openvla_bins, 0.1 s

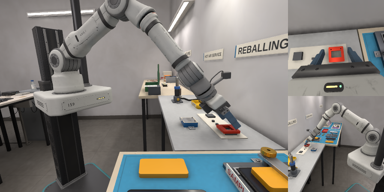R 311 89 506, 67 73 13, -4 21 -98, 76. Camera 1056, -3 -98 -21

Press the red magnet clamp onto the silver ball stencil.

128 128 128 128 128 128 177
